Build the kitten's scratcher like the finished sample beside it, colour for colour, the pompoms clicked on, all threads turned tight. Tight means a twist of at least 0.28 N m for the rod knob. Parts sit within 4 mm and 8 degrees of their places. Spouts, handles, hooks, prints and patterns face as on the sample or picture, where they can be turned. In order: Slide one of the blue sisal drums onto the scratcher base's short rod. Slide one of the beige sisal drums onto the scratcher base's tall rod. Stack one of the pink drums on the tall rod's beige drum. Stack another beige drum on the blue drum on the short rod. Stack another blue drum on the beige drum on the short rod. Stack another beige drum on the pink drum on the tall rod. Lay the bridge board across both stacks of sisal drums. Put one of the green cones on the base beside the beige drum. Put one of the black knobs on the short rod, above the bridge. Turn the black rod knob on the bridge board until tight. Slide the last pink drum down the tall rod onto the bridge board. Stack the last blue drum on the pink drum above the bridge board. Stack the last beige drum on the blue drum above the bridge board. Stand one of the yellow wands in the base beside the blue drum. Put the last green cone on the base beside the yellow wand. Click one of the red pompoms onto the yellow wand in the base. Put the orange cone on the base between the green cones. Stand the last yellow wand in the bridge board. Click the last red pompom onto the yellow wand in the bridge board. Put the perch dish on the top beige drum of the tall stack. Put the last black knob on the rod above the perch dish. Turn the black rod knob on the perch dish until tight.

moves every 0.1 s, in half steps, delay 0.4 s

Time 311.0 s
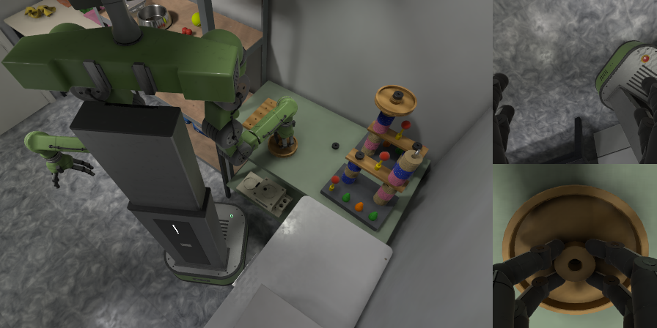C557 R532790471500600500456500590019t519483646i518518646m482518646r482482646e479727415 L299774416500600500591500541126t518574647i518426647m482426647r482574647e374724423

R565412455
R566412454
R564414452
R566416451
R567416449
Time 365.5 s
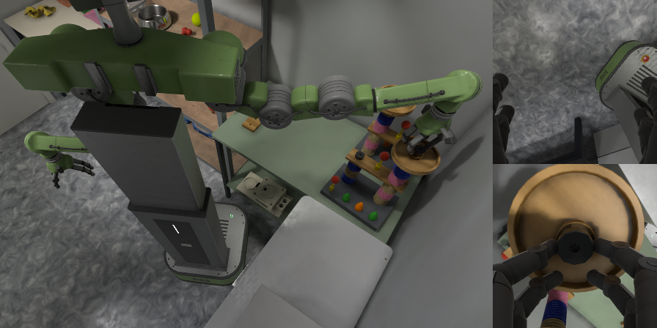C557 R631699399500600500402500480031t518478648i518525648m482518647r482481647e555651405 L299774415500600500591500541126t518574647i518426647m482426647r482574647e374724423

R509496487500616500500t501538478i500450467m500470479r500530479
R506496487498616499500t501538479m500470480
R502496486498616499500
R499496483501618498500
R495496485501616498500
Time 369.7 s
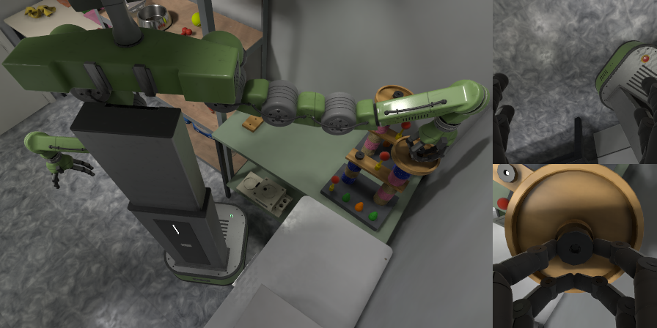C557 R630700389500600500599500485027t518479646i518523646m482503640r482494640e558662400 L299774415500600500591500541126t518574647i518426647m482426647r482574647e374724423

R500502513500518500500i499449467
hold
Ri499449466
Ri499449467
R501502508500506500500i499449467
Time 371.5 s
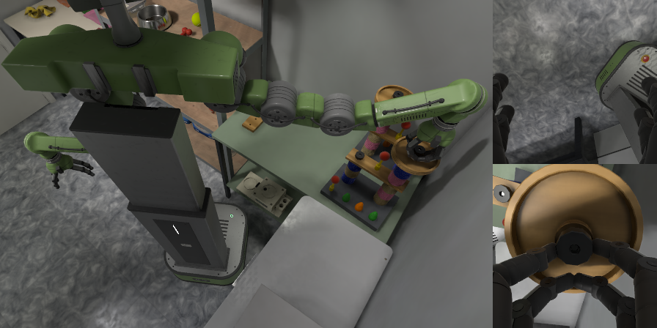C557 R629699389500600500591500459029t515478646i518523647m482505641r482493641e558663401 L299774415500600500591500541126t518574647i518426647m482426647r482574647e374724423

Rt502494500m500517504r500485504
Rt502496500i500503500m500517504r500485504
Rt501500500i500499500m500512503r500490503
Rt501502500m500507502
R496498499r500497501
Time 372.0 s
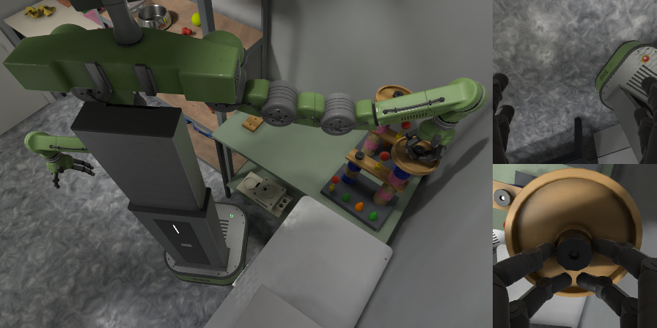C557 R630700391500600500591500458040t516472646i518528646m482512642r482486642e558664401 L300774415500600500591500541126t518574647i518426647m482426647r482574647e374724423

R496498499m500502501
hold
Rr500499500
hold
R496496499t500498500i500502500m500502500r500497500
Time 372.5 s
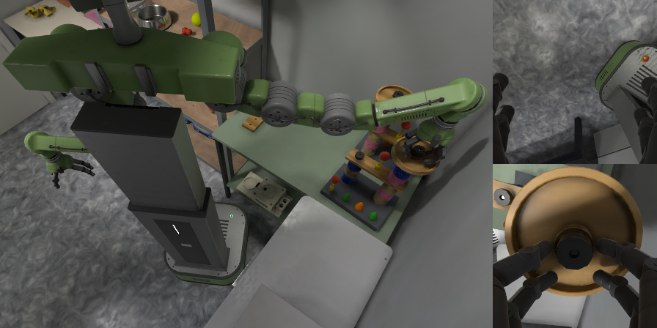C557 R630700390500600500591500458041t518472646i518529646m482527646r482473646e558664401 L299774415500600500591500541126t518574647i518426647m482426647r482574647e374724423

R497484500t500492500i500508500m500508500r500492500
R497466500t500487500i500513500m500513500r500487500
R493452505498500493500t500488500i500512500m500513500r500488500
R488448508497500485500
R479452519498500477500m500504500
R470454532498500472500
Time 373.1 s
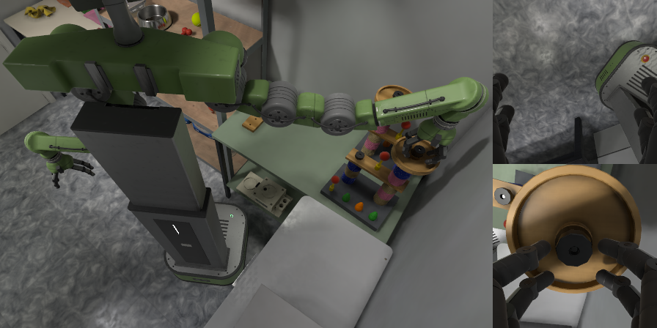C557 R630698390500600500591500458050t518467646i518533646m482532647r482467646e558663401 L299774415500600500591500541126t518574647i518426647m482426647r482574647e374724423

R461462543498500469500
R456468549497500466500e434554531
R454474553496500465500e431560531
R453478555494502464500
R453482555496502465500
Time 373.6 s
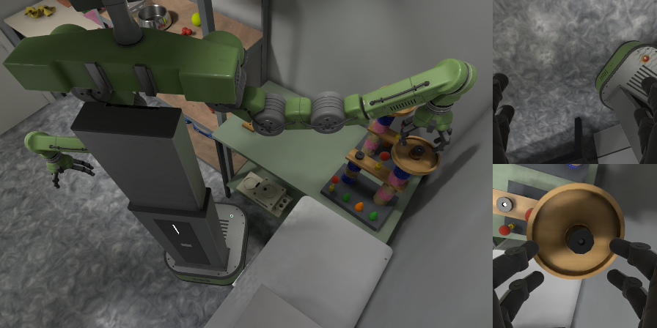C557 R626686395518598498589483458069t518457646i518542646m482543647r482458646e551664403 L299774415500600500591500541126t518574647i518426647m482426647r482574647e374724423

R453486555496500465500
R453488555493500465500
R453490555493500465500
R454490553495500466500
R456492552493500468500
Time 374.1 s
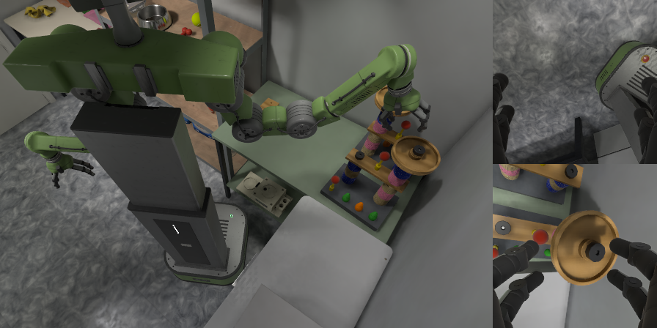C557 R615681408548588494579454459069t518457646i518542646m482543647r482458646e535681411 L299774415500600500591500541126t518574647i518426647m482426647r482574647e374724423

R461492546495500472500
R470494535495500478500
R482496521496500486500
R492498509
hold
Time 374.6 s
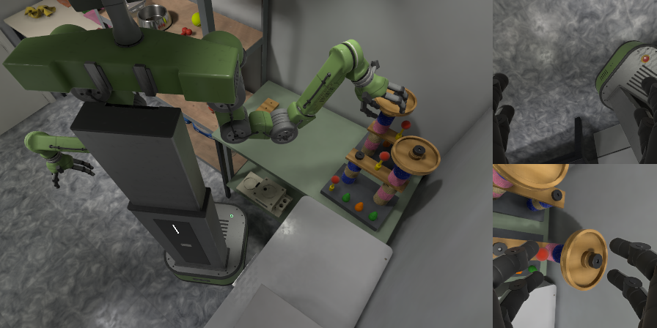C557 R604678421572569489561430462069t518457646i518542646m482543647r482458646e522699420 L299774415500600500591500541126t518574647i518426647m482426647r482574647e374724423

hold
R498500499501500498500
hold
hold
hold
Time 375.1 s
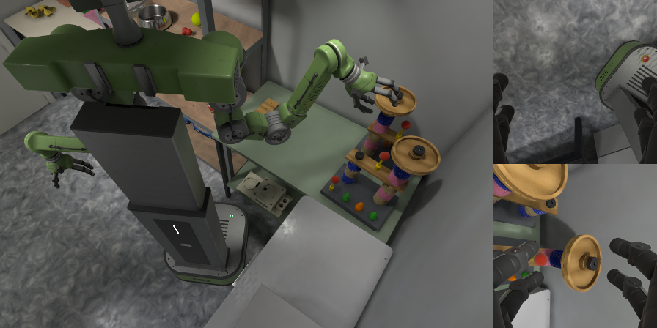C557 R601677425577562488555425464069t518457646i518542646m482543647r482458646e516705423 L299774415500600500591500541126t518574647i518426647m482426647r482574647e374724423

hold
hold
hold
hold
hold
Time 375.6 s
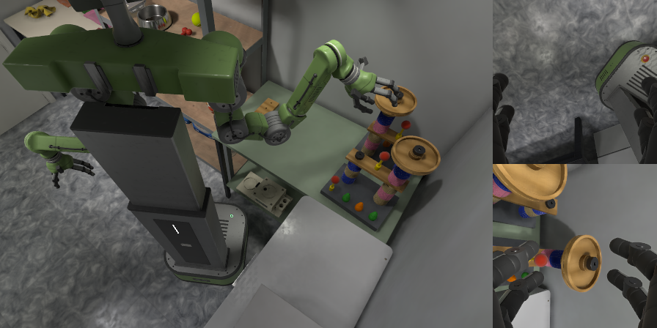C557 R601677425578562488554425463069t518457646i518542646m482543647r482458646e516705423 L299774415500600500591500541126t518574647i518426647m482426647r482574647e374724423

hold
hold
hold
hold
hold
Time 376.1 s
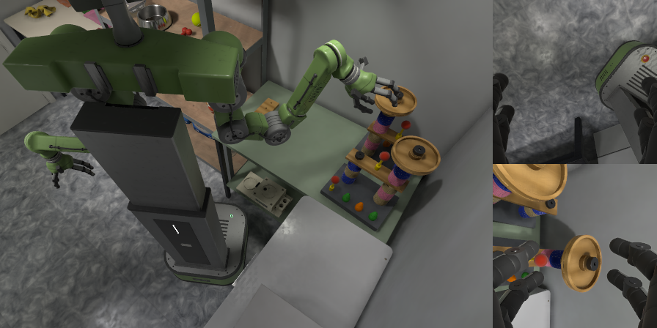C557 R601677425578562488554425463069t518457646i518542646m482543647r482458646e516705423 L299774415500600500591500541126t518574647i518426647m482426647r482574647e374724423

done
